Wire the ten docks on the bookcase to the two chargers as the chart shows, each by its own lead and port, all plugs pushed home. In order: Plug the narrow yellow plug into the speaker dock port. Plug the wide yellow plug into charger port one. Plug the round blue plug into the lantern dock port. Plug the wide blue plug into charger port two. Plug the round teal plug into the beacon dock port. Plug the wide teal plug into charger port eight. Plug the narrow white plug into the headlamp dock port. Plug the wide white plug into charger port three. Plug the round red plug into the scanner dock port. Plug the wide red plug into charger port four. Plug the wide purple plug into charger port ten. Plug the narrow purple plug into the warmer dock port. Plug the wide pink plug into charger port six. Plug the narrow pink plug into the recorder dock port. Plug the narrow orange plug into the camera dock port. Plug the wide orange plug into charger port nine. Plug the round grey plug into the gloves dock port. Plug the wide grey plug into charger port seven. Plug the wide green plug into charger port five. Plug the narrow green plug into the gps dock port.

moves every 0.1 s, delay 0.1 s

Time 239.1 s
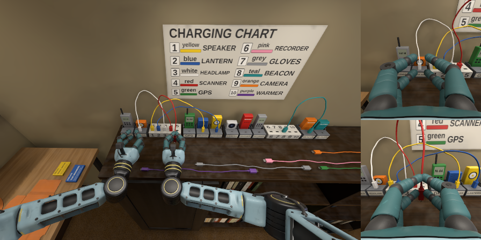C543 R494617349500501600600500500000t518498630i519507631m481512630r481490630e567608274 L450616349500501600600500500013t519515631i519486631m481485631r481514631e389591256 E500543

hold
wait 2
B500506500
B500516500
B501526500
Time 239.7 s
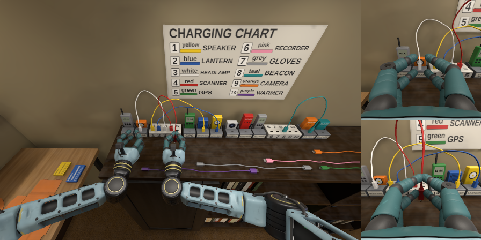C543 R494617349500501600600501500000t518498630i519507631m481512630r481490630e567608274 L450615349500501600600500500013t519515631i519486631m481485631r481514631e388591256 E500543

B502536500
L495501499 B502544499
B501551499
B501555500
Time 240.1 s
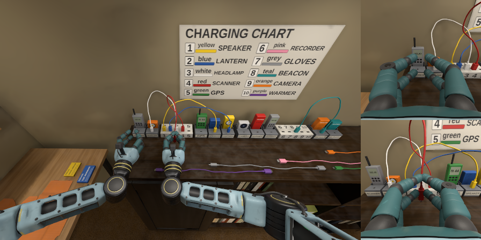C543 R494617349500501600600500500000t518498630i519507631m481512630r481490630e570608274 L450616349500501600600500500013t519515631i519486631m481485631r481514631e391591256 E500543

B502556500
B502556499
B502554499
B502549499
